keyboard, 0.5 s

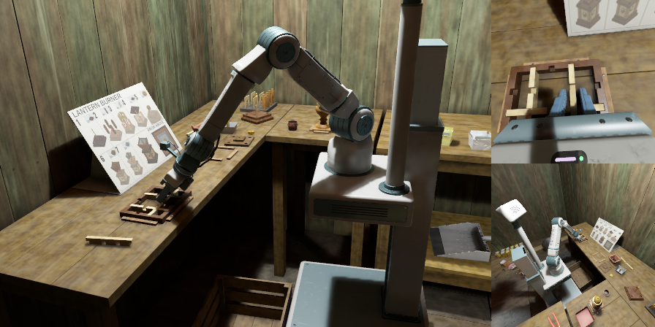R -279 620 1252, -58 79 20, 33 1 94, 26. Base. Camera 637, -1 38 92, 100 4 0

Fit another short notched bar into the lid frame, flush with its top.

> d18 r29 s6 k1 l6
